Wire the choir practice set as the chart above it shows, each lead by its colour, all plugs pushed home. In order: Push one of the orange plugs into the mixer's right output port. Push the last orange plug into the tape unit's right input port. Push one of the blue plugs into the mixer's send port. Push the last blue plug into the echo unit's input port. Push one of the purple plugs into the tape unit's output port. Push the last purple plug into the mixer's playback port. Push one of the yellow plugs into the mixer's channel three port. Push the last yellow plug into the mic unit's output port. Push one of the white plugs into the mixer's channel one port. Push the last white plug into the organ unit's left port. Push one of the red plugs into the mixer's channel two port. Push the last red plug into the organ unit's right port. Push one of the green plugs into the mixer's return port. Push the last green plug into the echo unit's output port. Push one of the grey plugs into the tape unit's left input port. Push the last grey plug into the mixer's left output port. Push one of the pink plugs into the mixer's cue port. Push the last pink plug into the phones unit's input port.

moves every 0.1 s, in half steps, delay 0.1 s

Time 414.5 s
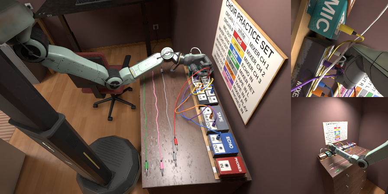C549 R568671430551524418585498553000t523544629i525569631m508554576r487551567e433665433

hold
hold
R500506500
R500512500
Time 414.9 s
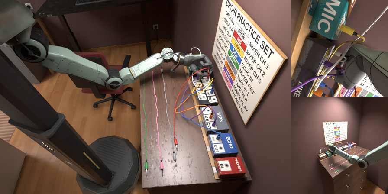C549 R568672430551524418585498553000t523544629i525569631m508554576r487551567e433665433

R499512502
R499512502
R499514502
R500516500
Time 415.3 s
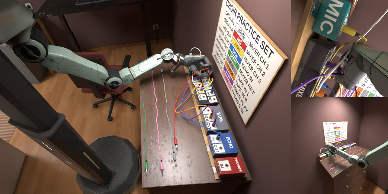C549 R568673430551524418585498553000t522544629i525569631m508554576r487551567e433665433

R500518500
R499522502
R499522502
R499522502
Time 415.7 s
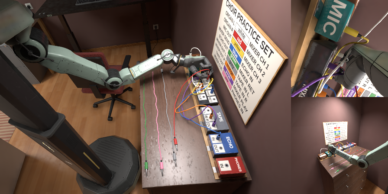C549 R568675430551524418585498553000t522544629i525569631m508554576r487551567e433665433

R499526502
R499530502
R499534502
R499538502
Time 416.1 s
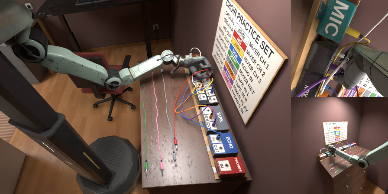C549 R568675430552524418585497552000t521544628i525569631m508554576r487551567e433665433

R500540500
R500542500
R499536502
R499536502
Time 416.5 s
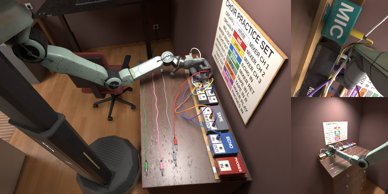C549 R568678430551525418585497552000t520544628i525569631m508554576r487551567e433665432

R501534503
hold
hold
R499522502t505518490i503482489m500499501r500500501
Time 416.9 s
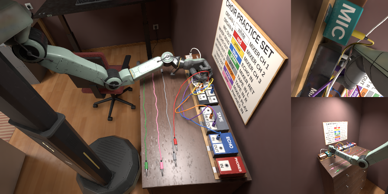C549 R568679430552525418585496552000t520544628i525569631m508554576r487551567e433665432

R499514502t504508495i501492494m500498505r500498505
R499508502t503496500i499503498m500501508r500497509
R499502502t502492501i499508500m499499511r500500508
R498500504t502492502i499508501m499498507r500499507
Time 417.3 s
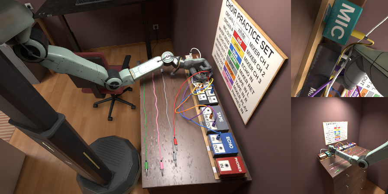C549 R568678430551525418585497552000t521543628i524570630m508553581r487549573e432665432

Rt501493501m499499507
R498500504m500501505
R496496507i500499500
R493488514i500499500
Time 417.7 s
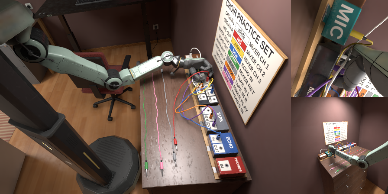C549 R568678430551525418585498553012t522534629i523577631m508552591r487548579e432665433

R489480521t501500500
R483466532t500501500m500500499
R478452538
R476440533t500502500i500499499m500500498
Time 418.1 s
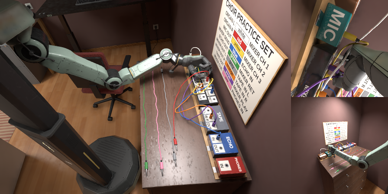C549 R566674433551524417585499552013t523534629i523577631m508553593r487548580e431666434

R475430523501500498500t499503499m500500498
R462422498501506498500i500498498
R451426468500512500500
R452444437503516499500
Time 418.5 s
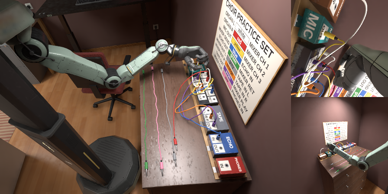C549 R560660436550524416586498551010t522536629i523577630m508553590r487548580e429666436

R451466416504518500500
R450480406505518498500
R450488406507518499500
R450496406510518498500
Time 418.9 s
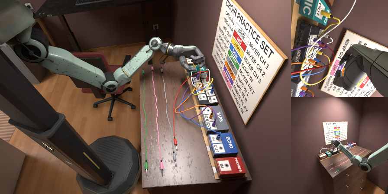C549 R548652420540527412591496541009t522536628i523576630m508553590r487548580e425671431

R451500404511516497500
R449502403513514498500
R445502406513514498500
R443502410513514496500
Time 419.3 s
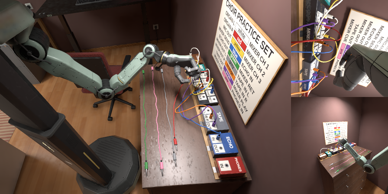C549 R537652399531534411595492530009t522536628i523576630m508553590r487548580e419676423

R441502410513514496500
R440506412513514498500
R444514412512512499500
R451526412511512501500
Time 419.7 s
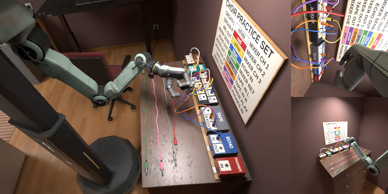C549 R524653378523543413597486519009t522536628i523576630m508553590r487548580e412680415

R459538413509512505500
R470552419509510509500
R478566425509508514500
R485578434509506514500
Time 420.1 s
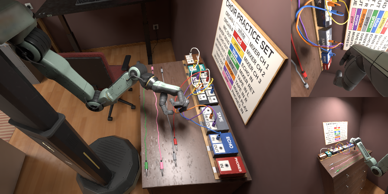C549 R514662359515550415599489511009t522536628i523576630m508553590r487548580e406682408

R493584444507506513500
R496578464504504509500
R499562481
R498534495499500502500
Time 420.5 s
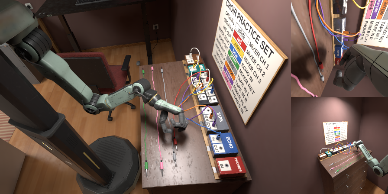C549 R512680347506556417600498506009t522536628i523576630m508553590r487548580e403683405

R498510499
hold
hold
R501514503500498500500t500501500i500497500
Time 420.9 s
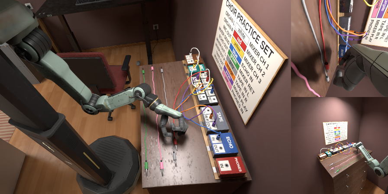C549 R512684346506556417600498506009t522536628i523576630m508553590r487548580e401684405

R501530503500496500500t500500499i500499500m500500499
R499536502501496498500t501506497i501493497m500500497r500501498
R500534500t500501500i500499500m500499500r500500501
R500530500500498500500t500502500i500498500m500499500r499500500
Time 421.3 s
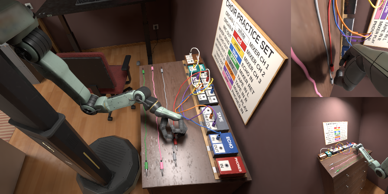C549 R512690347508556418600498508004t523539627i524572629m508553588r487549579e399684406

R500524500t500506498i501494498m500500498r500500498
R504516500t500500501i500501501m500500501r500500501
R511506501r500500501
R512504502m500500502
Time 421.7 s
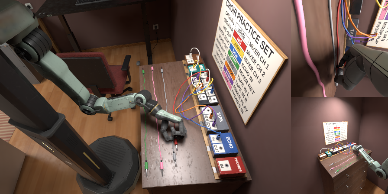C549 R513695346508556418600498509001t522541627i524571629m508552589r486548579e397685406

R509506500
R504506500
R500506500
R499504502
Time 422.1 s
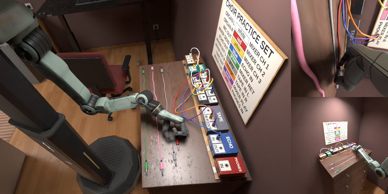C549 R514696347508556418600498509004t522539629i524573630m508552590r486548580e399684406

hold
R500502500
hold
hold
Rt500503500i500499500
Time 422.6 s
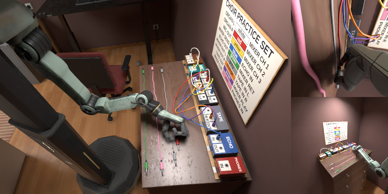C549 R514696347508556418600498509004t522539628i524573630m508552590r486548580e399684406

Rt500506500i500495500
hold
Rt501499500i500498500
Rt502507496i502493496m500500498r500500499
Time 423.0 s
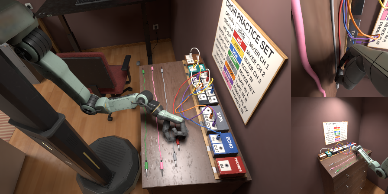C549 R514696347508556418600498509000t521543629i524571631m508552590r486548580e399684406

Rt503515492i503486492m500500496r500500496
Rt504521488i504481488
Rm500500496r500500496
Rm500500496r500500497
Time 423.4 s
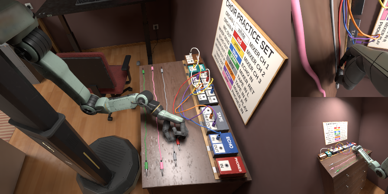C549 R514696347508556418600498509000t521543628i524570630m508552586r486548576e399684406

Rm500500496r500500497
Rm500500496r500501497
R500500500
R500492500m500500496r500501497
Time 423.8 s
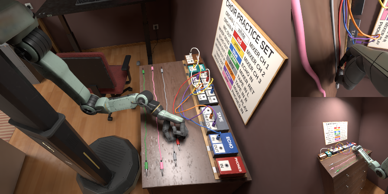C549 R514696347508556418600498509000t521543628i524570630m508552581r486549572e399684406

R500478500
R501458503501502498500m500501497r500501497
R503438508503504495500
R506418523507508490500
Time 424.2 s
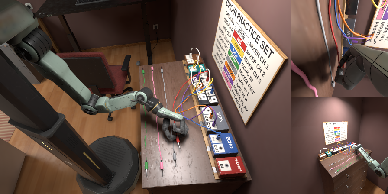C549 R514690347508556418600497508000t521543628i524570630m508553577r486550569e400684405

R510406537513514484500m500501499r500501499
R513408549517518480500
R517418558519520476500
R520428562519520476500
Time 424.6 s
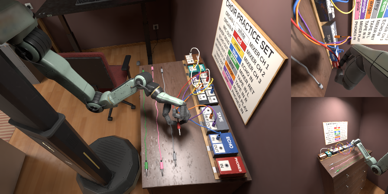C549 R517671356508564424599483496000t521543628i524570630m508554576r486551567e408682407

R521436567521520477500
R523444573523520478500
R526450576523520478500
R529458583525518479500
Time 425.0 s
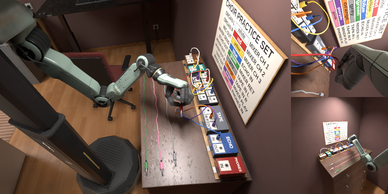C549 R521658372510574434592468478000t521543628i524570630m508554575r486551567e418677412

R533462587525518479500
R536464591526516480500
R535466593527516483500
R534466595527516483500
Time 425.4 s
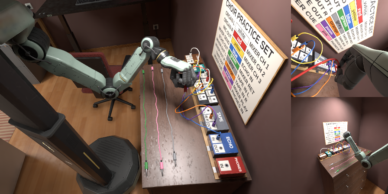C549 R529650393514584448582460459000t522543628i524569630m508554575r486551567e429670420

R534466595524514483500
R532466594526512484500
R531464593526512484500
R531462593526512484500
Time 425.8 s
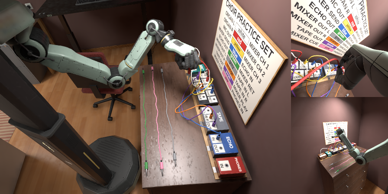C549 R537642414521591464571461442000t522543628i524569630m508554575r486551567e438661430

R528464594526514484500
R526468593526514484500
R526474593527512483500
R524484589528512485500
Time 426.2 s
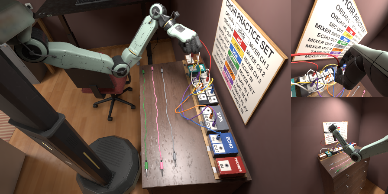C549 R543635436529594480559466427000t522543628i524569630m508554575r486551567e445650441

R520498583527512487500
R518512577527510487500
R517526572527510487500
R515542566526510489500
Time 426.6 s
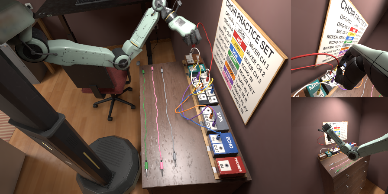C549 R548636455537593496549477416000t522543628i524569630m508554575r486551567e447643449

R514552564524508488500
R513564561524508488500
R511574557525508491500
R510586550523506491500
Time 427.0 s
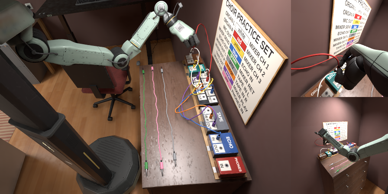C549 R552649470545589510541489409000t522543628i524569630m508554575r486551567e444644453

R508590545520506492500
R505582530514504494500
R502564517509502496500
R502536505
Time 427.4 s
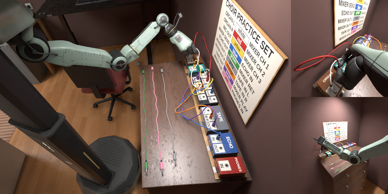C549 R553667479550584519537499407000t522543628i524569630m508554575r486551567e440648453

hold
R499500497
hold
hold
